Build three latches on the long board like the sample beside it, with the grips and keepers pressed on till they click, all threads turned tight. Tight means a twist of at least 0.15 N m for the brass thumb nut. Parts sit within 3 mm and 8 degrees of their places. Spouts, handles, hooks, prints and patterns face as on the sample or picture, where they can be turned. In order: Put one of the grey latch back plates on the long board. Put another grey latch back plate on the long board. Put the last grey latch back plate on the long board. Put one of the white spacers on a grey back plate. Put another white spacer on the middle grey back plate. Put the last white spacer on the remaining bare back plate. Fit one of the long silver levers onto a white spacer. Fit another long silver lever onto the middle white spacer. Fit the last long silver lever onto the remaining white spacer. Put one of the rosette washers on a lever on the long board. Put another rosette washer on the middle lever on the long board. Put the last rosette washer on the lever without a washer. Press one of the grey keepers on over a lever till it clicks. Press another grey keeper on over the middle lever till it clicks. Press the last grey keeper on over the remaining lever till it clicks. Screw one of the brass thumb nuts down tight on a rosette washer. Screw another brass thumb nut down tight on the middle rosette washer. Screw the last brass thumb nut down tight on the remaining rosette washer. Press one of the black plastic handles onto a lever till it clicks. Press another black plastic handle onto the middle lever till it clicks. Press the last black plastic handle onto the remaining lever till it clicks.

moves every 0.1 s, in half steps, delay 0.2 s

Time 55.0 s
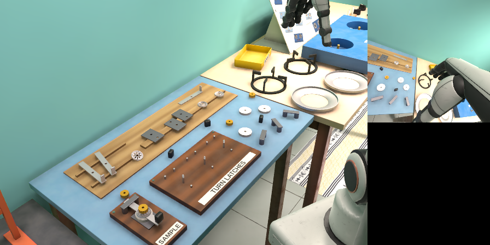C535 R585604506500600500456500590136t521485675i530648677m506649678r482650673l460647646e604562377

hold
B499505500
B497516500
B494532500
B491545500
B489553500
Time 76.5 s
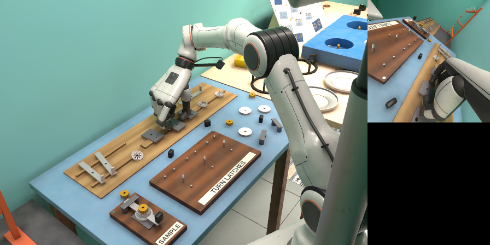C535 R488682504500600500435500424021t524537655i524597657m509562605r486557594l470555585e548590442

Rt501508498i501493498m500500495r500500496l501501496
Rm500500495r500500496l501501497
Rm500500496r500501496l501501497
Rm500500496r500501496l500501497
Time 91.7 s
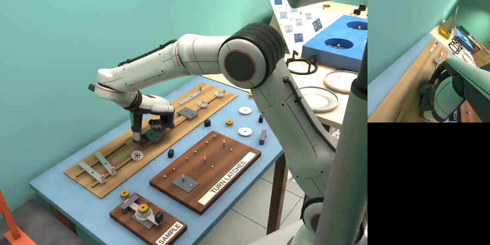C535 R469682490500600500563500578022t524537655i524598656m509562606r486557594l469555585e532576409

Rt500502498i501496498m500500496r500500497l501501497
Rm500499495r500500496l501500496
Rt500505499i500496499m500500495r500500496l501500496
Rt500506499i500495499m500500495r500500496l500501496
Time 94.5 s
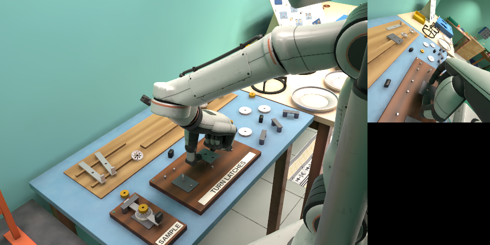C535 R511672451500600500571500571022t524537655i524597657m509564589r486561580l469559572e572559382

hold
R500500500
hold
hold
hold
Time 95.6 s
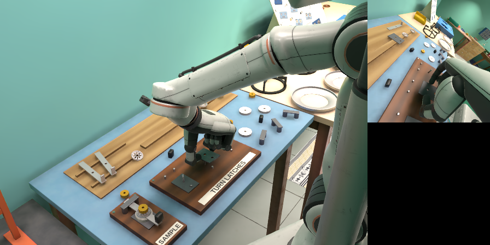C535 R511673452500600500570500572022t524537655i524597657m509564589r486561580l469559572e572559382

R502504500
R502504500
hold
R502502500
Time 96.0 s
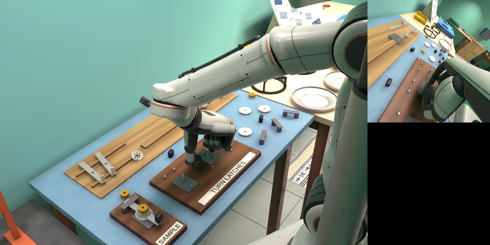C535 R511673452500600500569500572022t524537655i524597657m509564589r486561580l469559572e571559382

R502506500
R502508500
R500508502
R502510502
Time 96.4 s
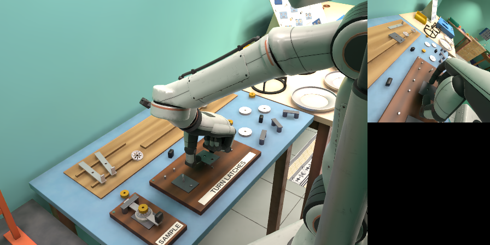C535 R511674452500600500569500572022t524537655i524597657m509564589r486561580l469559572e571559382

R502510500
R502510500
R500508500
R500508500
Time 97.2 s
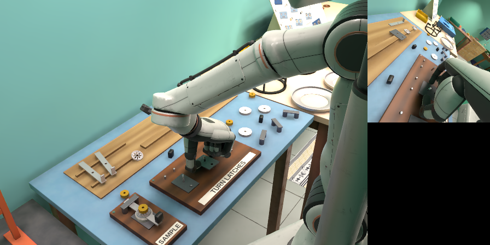C535 R511679452500600500569500572022t524537655i524597656m509564589r486561580l469559572e569559384

R502506500
R502498500
hold
hold
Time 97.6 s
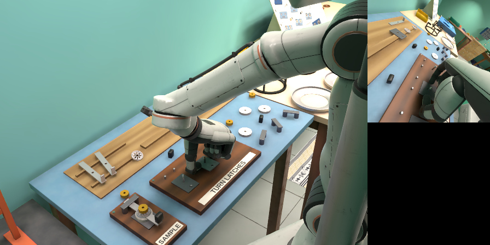C535 R511680452500600500569500572023t524537654i524597656m509564589r486561580l469559572e568559384

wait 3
Rt501505499i501495499
R500498500t500501500i500499500
Rt500499500i500501500
R502496500t500498500i500502500
R502488502t500497500i500503500
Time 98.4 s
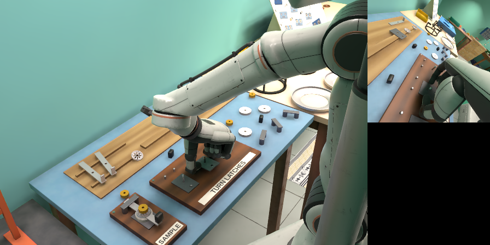C535 R511680452500600500569500572023t524537655i524597657m509564589r486562580l469559572e568559384

R501480506t499496500i499503500m500499503r500499502l500499502
R495472532m500499508r500497505l501498505
R489472562i500501500m500499508r500497509
R486480585m500500509r500499506l501498507
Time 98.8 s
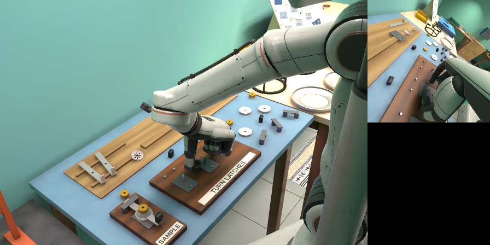C535 R510677453500600500569500572028t524533655i523600656m509563592r486561581l468558574e569559383

R484490594m500499507r500500505
R483496596502498502500m500499506r500500503l501499506
R483498598r500500503l501500503
R483498598r500500502l501500502
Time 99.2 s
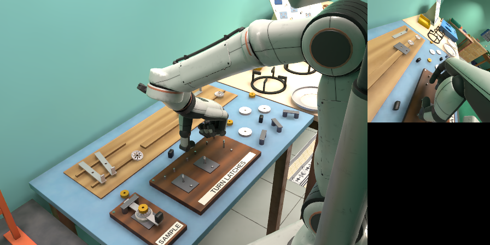C535 R507673471500600499569501572028t523532655i523601657m509562603r486558590l469556581e563560389

R483500596r500499502
R483500598l500500501
R483502598504498499500r500499501
R483504598
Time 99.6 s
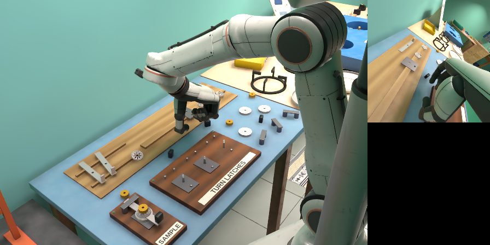C535 R503674492500600499569501573028t523532655i523601657m509562605r486558593l470555584e554564400

R484508592
R485512579
R490514564
R493514541
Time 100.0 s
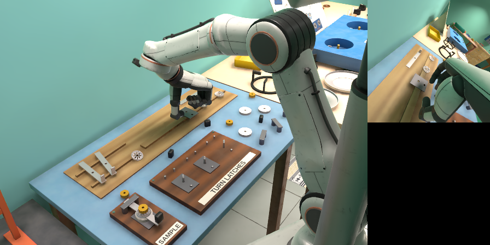C535 R499675513501600499568500573028t523532655i523601657m509562605r486557593l470555585e545571413

R497514521
R499508504
hold
hold
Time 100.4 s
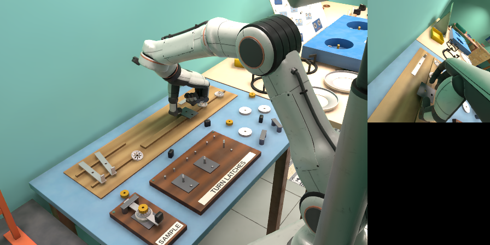C535 R497678521500600500568500573028t523532655i524601657m509562605r486557593l470555585e541576420

hold
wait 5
R504500499
R504504499500498502500
R504508499
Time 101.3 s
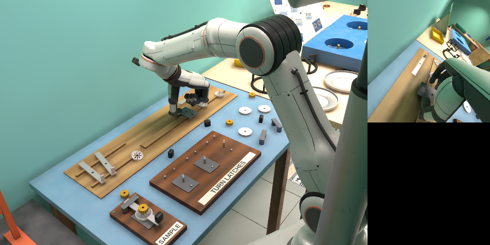C535 R497678521500600500568500573028t523532655i523601657m509562605r486557593l470555585e542576420

R502508500
R502508500
R502506500
R504504499
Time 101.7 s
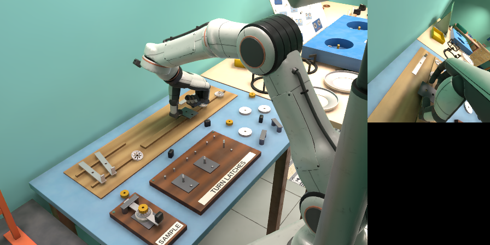C535 R497680521499600500567500574028t523532655i523601657m509562605r486557593l470555585e542576420

R502504498
R502506498
R502506500
R502498500
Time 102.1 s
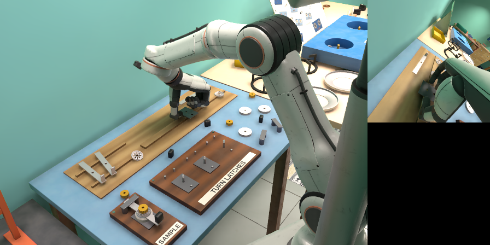C535 R498682521499600500568500574028t523532655i523601657m509562605r486557593l470555585e541576420

hold
hold
hold
hold
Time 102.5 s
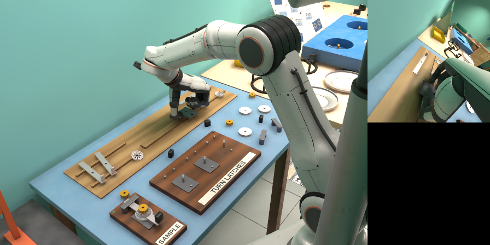C535 R498682521499600501568500574028t523532655i524601656m509562605r486557593l470555585e541576420

hold
Rt501504500i500499500
Rt501508500i500495500
hold
Ri500495500
Rt499499499i500499499
Rt500502498i501496498m500500498r500500498l501500498
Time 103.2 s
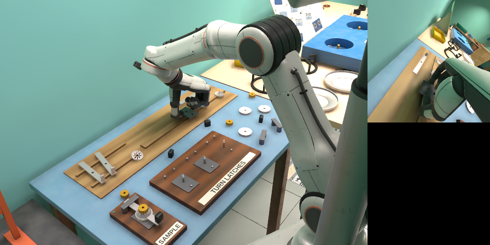C535 R498682521499600501568500574021t524537655i524598657m509562605r486557593l470555585e541576420

Rt500505498i501494498m500499495r500500496l501501496
Rt501507498i501493498r500500496
Rt501508498m500500495r500500496l501501496
Ri501492498m500500495r500500496l501501496
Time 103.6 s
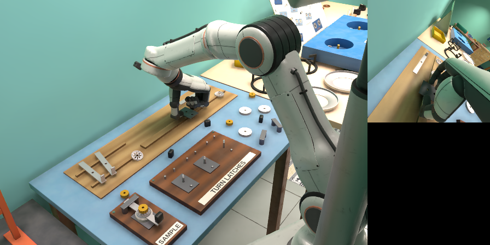C535 R498682521499600501568500574021t524536655i524597656m509561601r486557590l470556582e541576420

Rm500500496r500501496
Rm500500496r500501496l500501497
Rm500500496r500501496l500501497
Rm500500496r500501496l500501497
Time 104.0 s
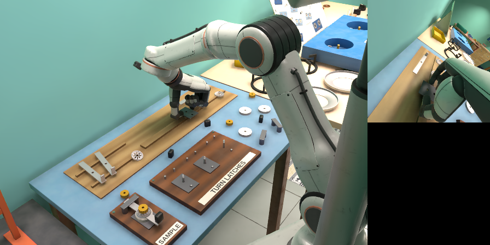C535 R498682521499600501568500574021t524536655i524596657m509561596r486558585l470557577e541576420

R502494498m500501497l500501497
R502486498498500500500m500502498r499502498
R506466490
R514446479500500500500m500502498r499502498l500501499
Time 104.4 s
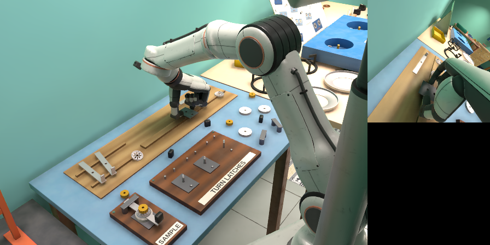C535 R498681521500600500567500574021t524536655i524596657m509562591r486559581l469559573e541576420

R528438453
R542448429
R550464413
R553478406498498498500
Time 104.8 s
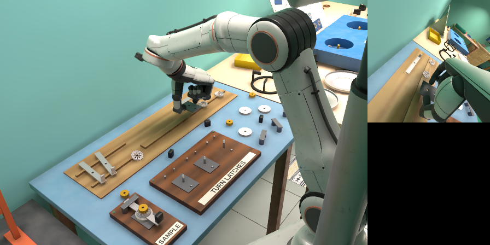C535 R501671514499600500567500574023t524536655i524596657m509564589r486561579l469560572e546571414

R554490404
R555496406
R557502405
R553504406
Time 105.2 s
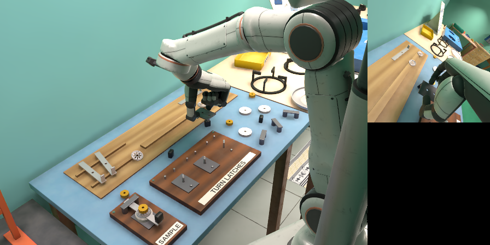C535 R512667494499600501566500575023t524536655i524596657m509564589r486561579l469560572e558562398

R549508415
R540512430
R528516451
R516516472
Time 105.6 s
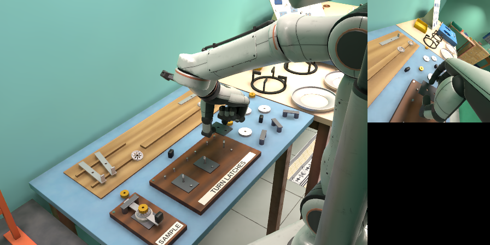C535 R523668475499600501566500575023t524536655i524596657m509564589r486561579l469560572e572559383

R508512490
R503504497498500498500
hold
hold
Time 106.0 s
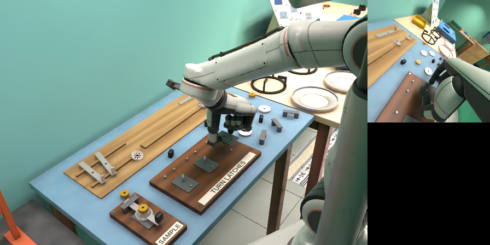C535 R526671470500600500566500575023t524536655i524596657m509564589r486561579l469560572e576559379

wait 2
R500500500
hold
R500500502
hold
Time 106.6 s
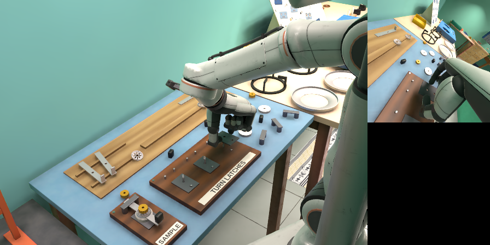C535 R526671470500600499567500575023t524536655i524596657m509564589r486561579l469560572e575559380

hold
hold
R502502498500496500500
R500504498500494500500
R500504498500494500500
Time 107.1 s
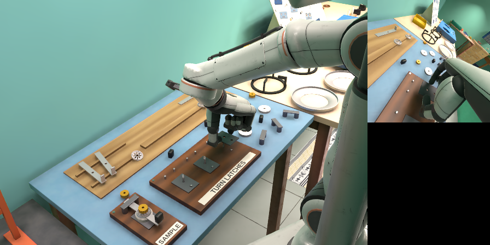C535 R526671470500600499566500575023t524536655i524596657m509564589r486561579l469560572e575559380

R500502500
R500502500
R502502500
R502504500
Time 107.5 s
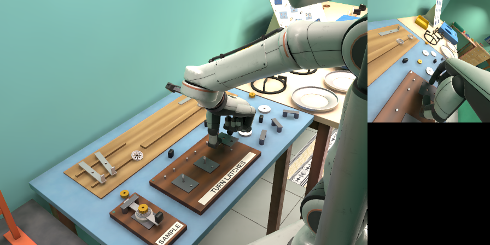C535 R526672470500600499564500577023t524536655i524596657m509564589r486561579l469560572e576559380

hold
R500502500
R500504500
R502506500
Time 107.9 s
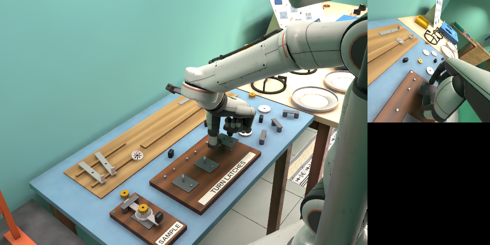C535 R526673470500600499564500577023t524536655i524596657m509564589r486561579l469560572e575559380

R502508500
R500496500
R500492500
hold
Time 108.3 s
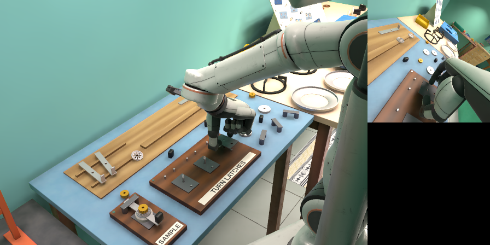C535 R526675470500600499564500577023t524536655i524596657m509564589r486561579l469560572e575559380

hold
hold
hold
hold
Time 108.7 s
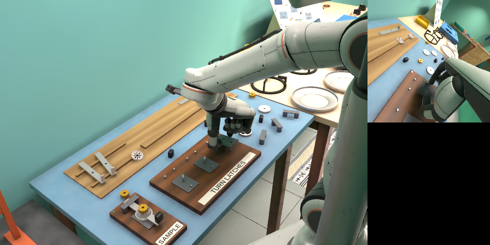C535 R526674470500600499564500577023t524537655i524596657m509564589r486561579l469560572e575559380

R502500500
hold
R502504500
R500506500
R500506500
R502504500
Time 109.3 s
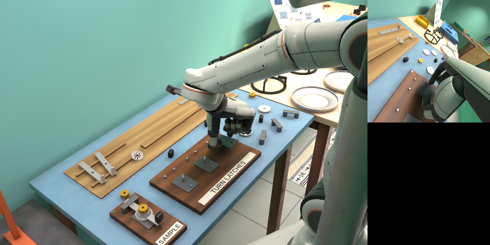C535 R526674470500600499564500577023t524537655i524596657m509564589r486561579l469560572e575559380

R502504500
R502506500
R502506500
R502506500
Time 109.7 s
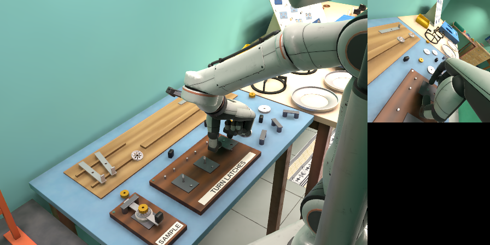C535 R526676470500600499564500577023t524537655i524596657m509564589r486561579l469560572e574559381

R500506500
R500506500
R502504500
R502504500
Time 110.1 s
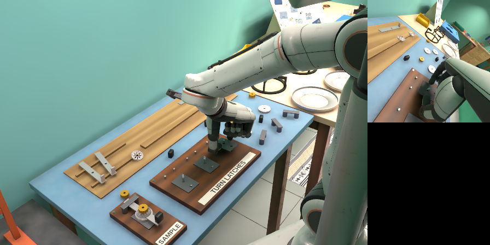C535 R526677470500600499564500577023t524537655i524596657m509564589r486561579l469560572e573559382

R502506500
R500506500
R502506500
R502504500
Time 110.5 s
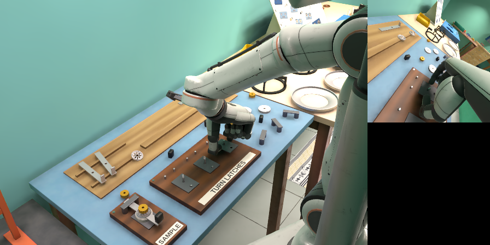C535 R526679470500600499564500577023t524537655i524596657m509564589r486561579l469560572e573559382

R502504500
R500504500
hold
hold
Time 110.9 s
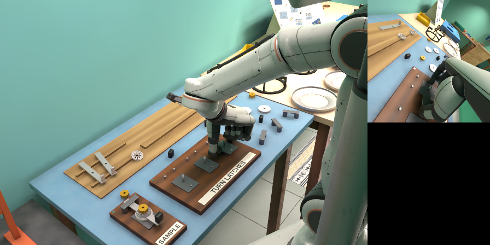C535 R526680470500600499564500577023t524537655i524596657m509564589r486561579l469560572e572559383

Rt501507498i501493497
Rt500503499i500497499
Rt500499500i500501500
hold
Rt500498500i500502500
Rt499496500i499504500m500500501r500500501l500500501
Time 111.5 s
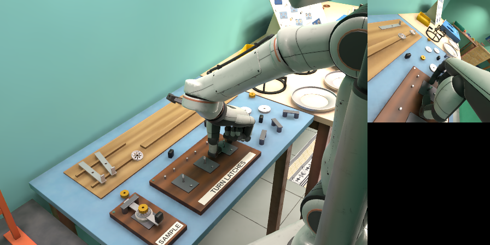C535 R526681470500600499564500577023t524536655i524597657m509564589r486561579l469560572e572559383

R502498502i499504500
hold
Rt500499500m500499503r500499502l501499501
Rm500499507r500497504l501498504
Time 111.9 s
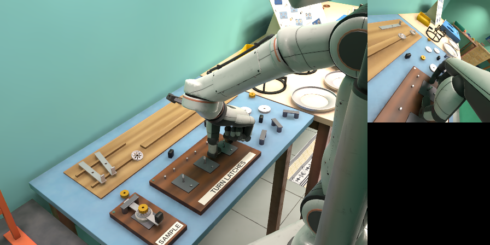C535 R526680470500600499564500577028t523533655i523600657m509564589r486561580l468560573e572559383

Rm500499508r500496506l501497507
Rm500500508r500499508l500499505
Rm500499507r500500506l500500504
R500490498m500499506r500501505l501500502
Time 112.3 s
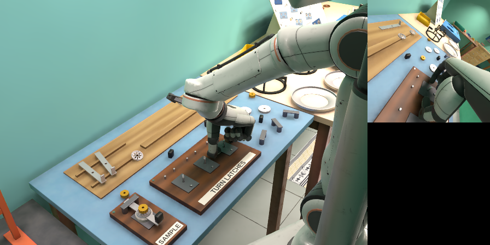C535 R526680470500600499564500577029t523532655i523601657m509563596r486557585l469557577e572559383

R502476500m500499504r500500503l501500502
R514456515500502500500r500500503l501500502
R529442537500504500500l500499502
R542450560500504500500
